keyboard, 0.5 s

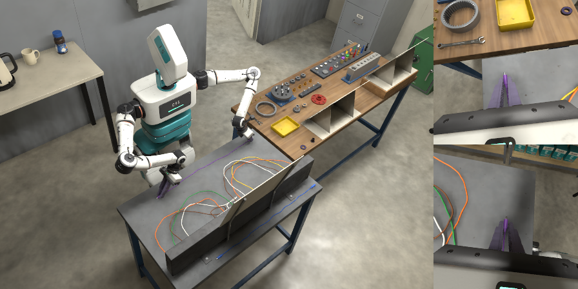R -231 1699 1174, -38 87 -32, -65 0 76, 14. L 287 1698 1614, 38 86 32, 64 0 -77, 11. Base. Camera 1716, 3 74 68, 100 -4 0

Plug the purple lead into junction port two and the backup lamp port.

R> d14 r21 s6 q4 l1 x13 L> d4 r21 s13 k1 e4 x11
